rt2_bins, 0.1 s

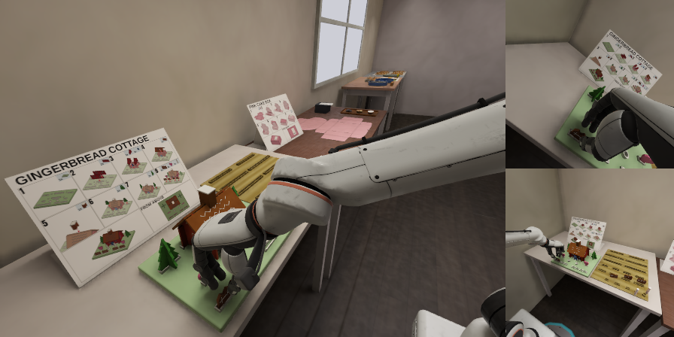R 554 187 63, 4 -1 -100, 100 4 4, 18, tips 21 47 177, 34 86 178, 9 86 178, -14 57 92, -30 55 84. Base. Camera 316 404 482, 51 -73 -46, -83 -55 -5

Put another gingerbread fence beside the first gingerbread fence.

0 129 120 140 128 128 129 214 128 127 128 128 129 128 128 129 128 128 129 129 128 128 128 128 128 128
